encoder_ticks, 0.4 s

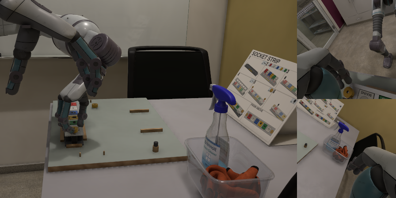R joints 109 71 -40 129 -104 98 -130, 614 -323 312, 0 0 -100, 100 0 0, 119, tips 21 -14 152, 30 130 154, 6 130 155. L joints 132 35 -100 96 131 -76 -83, 659 29 86, -2 1 -100, 72 70 0, 32, tips 22 -32 153, 33 -84 155, 9 -84 155. Torso joints 276. Base. Camera 638 -946 487, 24 92 -31, 97 -24 5
3291,2854,1592,3510,869,3158,564,119,21,-14,152,30,130,154,6,130,155,3545,2443,906,3136,3538,1184,1108,32,22,-32,153,33,-84,155,9,-84,155,276,0,0,2048

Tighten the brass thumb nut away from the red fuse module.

3292,2853,1592,3510,869,3159,563,119,21,-14,152,30,130,154,6,130,155,3622,2548,813,3296,3400,1524,1594,33,22,-31,153,34,-84,155,9,-84,155,276,0,0,2048
